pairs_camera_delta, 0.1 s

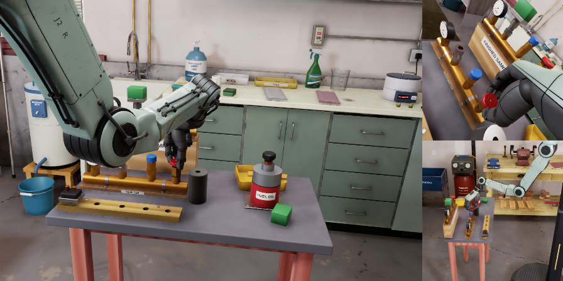R -100 57 1069, -5 94 34, -41 -33 85, 32, tips 20 28 149, 31 80 150, 7 79 149, -13 52 67. Base. Camera 530, 5 -94 -34

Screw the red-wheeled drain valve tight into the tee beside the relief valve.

position x=+1 y=+1 z=+0 rotation rx=-0.1 ry=+1.9 rz=+0.7 grip=-15 thumb thumb_x=+5 thumb_y=+41 thumb_z=-15 index index_x=-3 index_y=-22 index_z=-8 middle middle_x=+0 middle_y=-16 middle_z=-7 ring ring_x=+0 ring_y=+0 ring_z=+0 | base forward=+0 left=+0 turn_left=+0.0
